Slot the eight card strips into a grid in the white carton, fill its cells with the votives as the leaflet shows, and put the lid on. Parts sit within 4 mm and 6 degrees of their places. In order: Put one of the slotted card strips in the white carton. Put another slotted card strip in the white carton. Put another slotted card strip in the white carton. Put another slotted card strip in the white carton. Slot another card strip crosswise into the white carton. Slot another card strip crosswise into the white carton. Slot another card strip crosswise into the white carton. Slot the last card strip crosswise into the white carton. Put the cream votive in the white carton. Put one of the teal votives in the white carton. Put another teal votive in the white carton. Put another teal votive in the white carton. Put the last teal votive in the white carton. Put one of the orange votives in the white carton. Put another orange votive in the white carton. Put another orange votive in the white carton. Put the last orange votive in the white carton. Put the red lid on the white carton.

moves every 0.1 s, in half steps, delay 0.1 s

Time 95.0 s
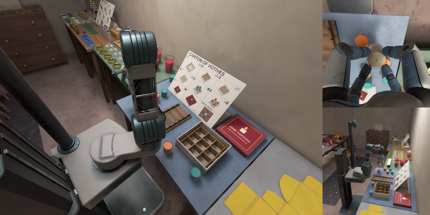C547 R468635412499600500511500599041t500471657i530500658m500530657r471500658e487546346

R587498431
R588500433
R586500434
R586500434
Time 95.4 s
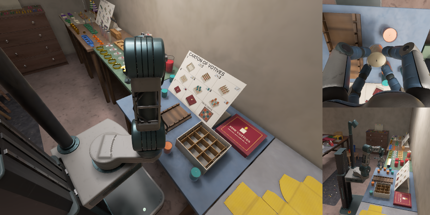C547 R486635397499600501510499599041t500471657i530500658m500530657r471500657e492543330

R588498433
R588498433
R585500432
R585500432
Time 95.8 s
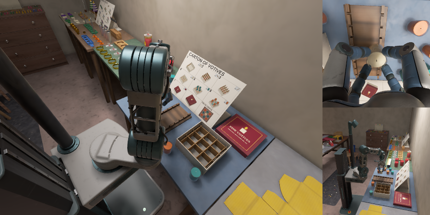C547 R504634383499600501510500599041t500471657i530500658m500530657r471500657e494543316

R588498433
R588498433
R586500434
R586500434
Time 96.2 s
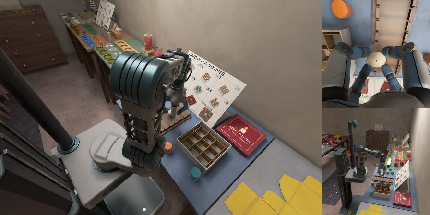C547 R522634368499600500510500599041t500471657i530500658m500530657r471500657e493542308

R586500434
R588500433e516506487
R588498433m501481491
R583502437
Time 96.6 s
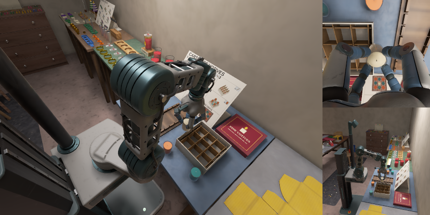C547 R540635354499600500510500599041t500471657i530500658m500530657r471500657e494543305

R577506444
R562510454
R541512467
R522510485
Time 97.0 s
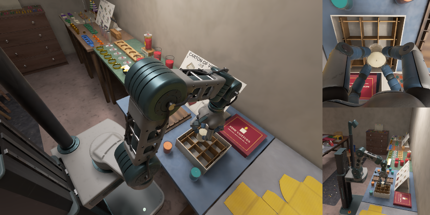C547 R556636341499600500510500599040t500471657i530500658m500530657r471500657e500545304

hold
R500500500500502500500
R498498501
hold
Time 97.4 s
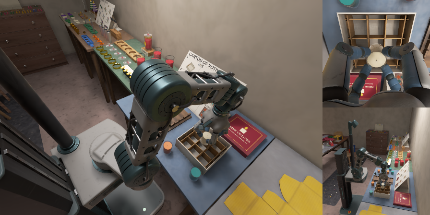C547 R559637339499600500511500599040t500471657i530500658m500530657r471500657e502545304

R500504500499500498500
R498516501t500511496m501482492
R496526501
R498534501
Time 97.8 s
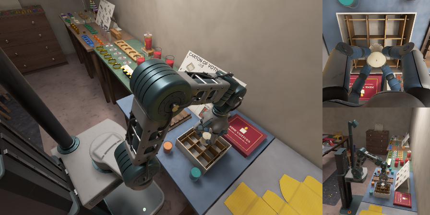C547 R558639339500600500511500599040t500471657i530500658m500530657r471500657e502545304

R500536500
R500538500
R500538500m501482492
R500540500m501482492
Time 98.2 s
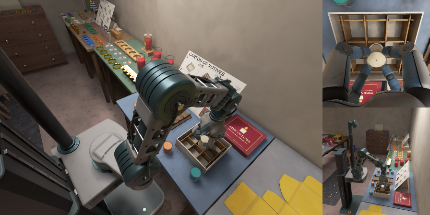C547 R558646339499600500511500599040t500471657i530500658m500530657r471500657e505546306

R500534500m501482492
R500526500m501482492
R500516500m501482492
Rm501482492
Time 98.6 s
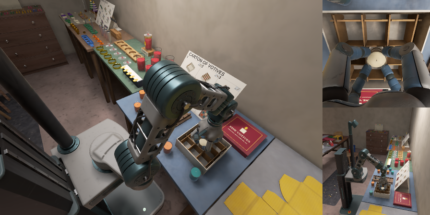C547 R558654339500600500511500599040t500471657i530500658m500530657r471500657e508548308

Rm501482492
Rm501482492
Rm502482492
Rt500505498i489500496m501491496r510500496
Rt500501500i501500500m500499500r501500500
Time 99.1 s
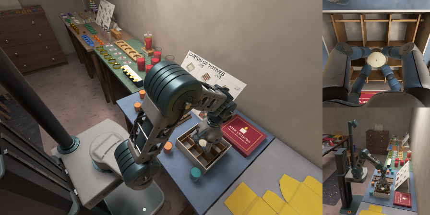C547 R558655339500600500511500599041t500471657i530500658m500530657r471500657e508548308

Rt500498500i502500500m500502500r498500500
Rt500496500i504500500m500504500r496500500
Rt500496500i504500500m500504500r496500500
Rt500497500m500502500
Rr497500500
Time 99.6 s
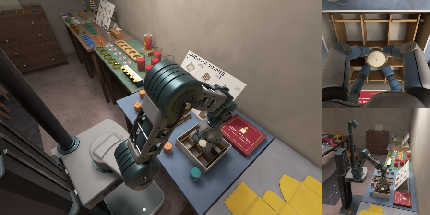C547 R558655339500600500511500599050t500466657i535500658m500535657r467500658e508548308

Rt500499500m500501500
R500498500t500499500
R500496500i500500499
R500492500
R500490500
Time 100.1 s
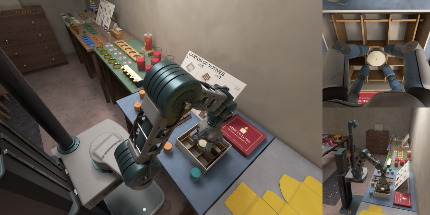C547 R558654339500600500511500599053t500464657i536500658m500536657r464500658e508548308

R500484500
R500476500
R494466496
R482456488
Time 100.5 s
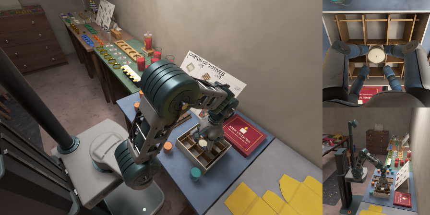C547 R558650339500600500511500599053t500464657i536500657m500536657r464500658e506547307

R464462473
R442480456
R424494444500500500500
R415498437
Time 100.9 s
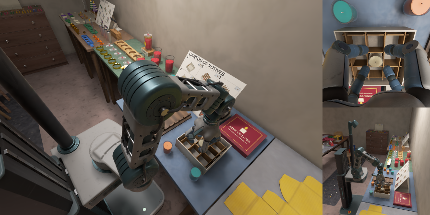C547 R549644332500600500511500599053t500464657i536500657m500536657r464500658e497544301

R415500437
R421504441
R436506452e446500450
R458508469
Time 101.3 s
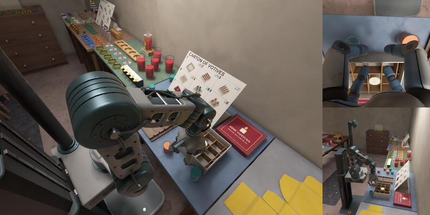C547 R531644320501600500511500599053t500464657i536500657m500536657r464500658e479543288

R476506484
R492504497
hold
hold
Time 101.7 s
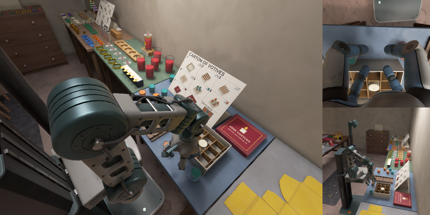C547 R527645317500600500511500599053t500464657i536500657m500536657r464500658e474543284

hold
R510500494500498500500t500498500i501500500m500502500r498500499
R519500484
R537500473500496500500m500501500r499500500
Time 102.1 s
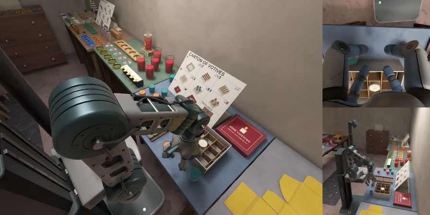C547 R528645316500600500510500599055t500463657i536500657m500537657r463500657e475543284

R550500463500496500500
R557500458500494500500
R555500459499494498500
R541500469499496498500
